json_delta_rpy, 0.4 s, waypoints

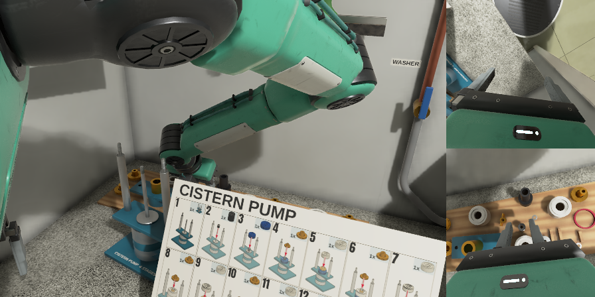R 587 -451 867, 40 -40 -82, -70 -72 1, 37. L 347 3 942, 0 0 -100, 0 100 0, 110. Base. Camera -203 -198 1402, 83 -32 -46, -36 -93 0

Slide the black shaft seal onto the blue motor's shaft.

{"right": {"position": {"x": 3.3, "y": -1.1, "z": -49.6}, "rotation": {"roll": 0.0, "pitch": -0.1, "yaw": 0.0}}, "left": {"position": {"x": -0.1, "y": -0.1, "z": 0.0}, "rotation": {"roll": -0.1, "pitch": 0.0, "yaw": 0.0}}, "base": {"forward": 0.1, "left": -0.1, "turn_left": 0.0}}
